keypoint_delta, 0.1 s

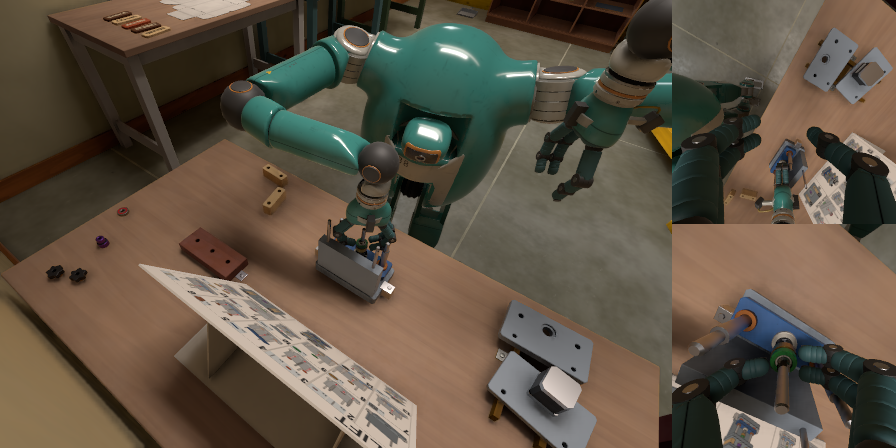R 92 589 451, -1 100 0, 100 1 1, 28, tips 0 -23 129, 12 22 130, -12 22 130. L 390 349 423, 0 100 1, -14 1 -99, 50, tips 0 34 146, 12 -33 147, -12 -33 146. Base. Camera 682, 4 75 66, 100 -6 0

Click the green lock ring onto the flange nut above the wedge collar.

R499491500t500501500i500499500m500500500 L500500500501500505499500496t500499500i500500500m500501500 B500500500
